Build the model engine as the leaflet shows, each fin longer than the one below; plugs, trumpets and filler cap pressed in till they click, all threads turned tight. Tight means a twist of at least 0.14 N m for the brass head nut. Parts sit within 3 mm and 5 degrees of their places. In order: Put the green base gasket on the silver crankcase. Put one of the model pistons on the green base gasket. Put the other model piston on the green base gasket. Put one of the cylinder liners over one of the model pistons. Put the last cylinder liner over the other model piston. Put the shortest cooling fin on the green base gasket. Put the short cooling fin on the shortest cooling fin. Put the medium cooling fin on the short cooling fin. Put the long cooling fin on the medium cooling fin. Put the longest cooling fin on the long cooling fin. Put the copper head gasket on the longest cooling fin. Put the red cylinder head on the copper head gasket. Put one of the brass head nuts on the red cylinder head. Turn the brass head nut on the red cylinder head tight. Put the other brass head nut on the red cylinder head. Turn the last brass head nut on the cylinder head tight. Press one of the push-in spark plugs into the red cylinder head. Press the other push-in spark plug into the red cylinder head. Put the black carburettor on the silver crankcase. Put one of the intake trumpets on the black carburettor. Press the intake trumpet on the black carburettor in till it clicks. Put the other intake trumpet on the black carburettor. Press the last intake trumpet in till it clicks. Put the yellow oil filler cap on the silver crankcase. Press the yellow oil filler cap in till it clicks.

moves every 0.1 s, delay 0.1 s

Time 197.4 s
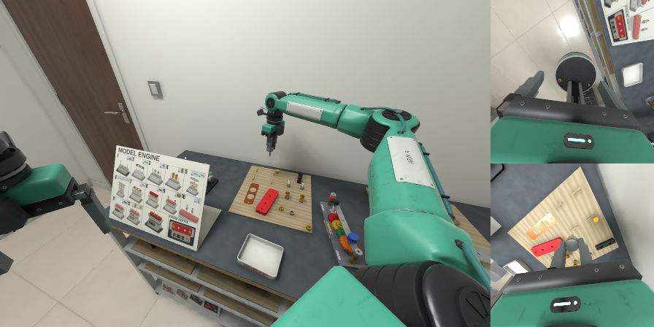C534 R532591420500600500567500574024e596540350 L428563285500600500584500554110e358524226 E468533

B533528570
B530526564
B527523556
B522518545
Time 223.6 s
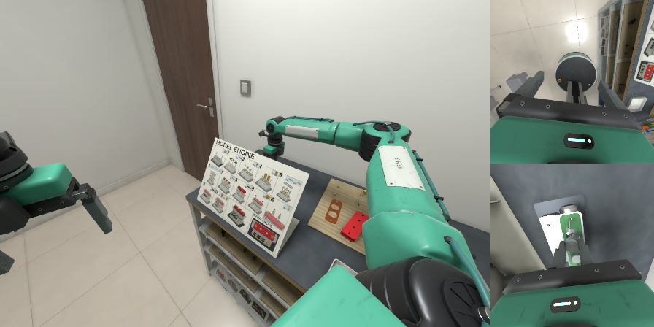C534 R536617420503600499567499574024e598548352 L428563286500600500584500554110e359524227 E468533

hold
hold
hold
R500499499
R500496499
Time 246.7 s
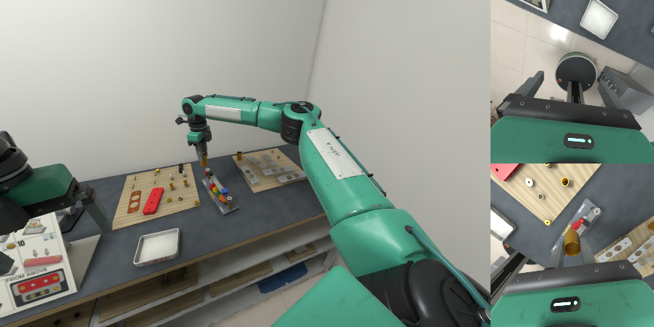C534 R455592400501600500522500598031e541537359 L429563285500600500584500554110e359524227 E468533

R495498499
R499498499
hold
hold
hold
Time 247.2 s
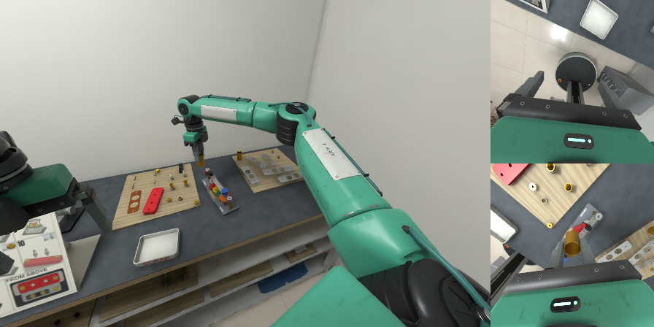C534 R453592400501600500521500598031e537537359 L429563285500600500584500554110e359524227 E468533

hold
R502499499
hold
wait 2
B502502503
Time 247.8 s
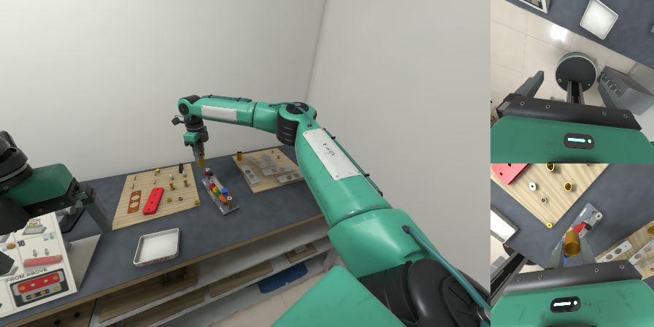C534 R453592400501600500521500598031e538537359 L429563285500600500584500554110e359524227 E468533

R501499499 B509506513
B518513527
R496500500 B527520541
Re495498499 B534526553
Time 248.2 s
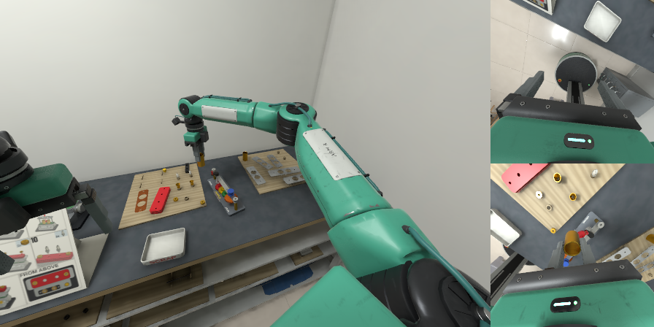C534 R452592401500600500521500598031e536538360 L428563286500600500584500554110e357524227 E468533

B540531562
B544534568
B545536571
B544536571
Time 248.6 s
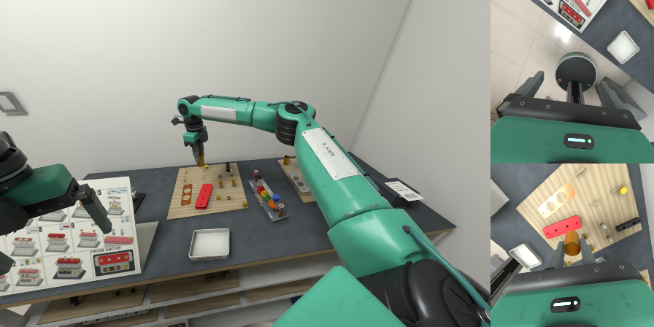C534 R453592400501600500521500598031e537537359 L428563285500600500584500554110e359524226 E468533

B543534568
B540531562
B534527554
B527521542
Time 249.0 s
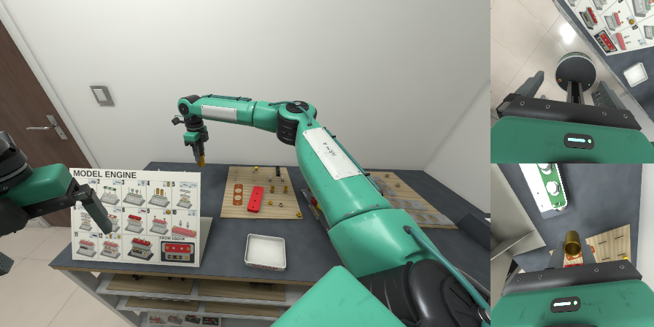C534 R453592400501600500521500598031e538537359 L429563285500600500584499554110e360524226 E468533

B518513529
B509506514
hold
hold
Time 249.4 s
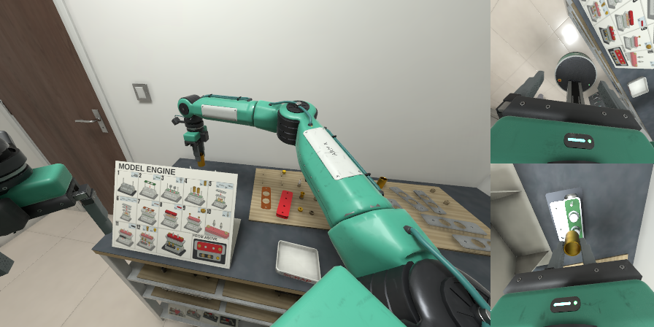C534 R454592400502600500521499598031e539536359 L429563285501600500584499554110e361524227 E468533

hold
hold
hold
hold
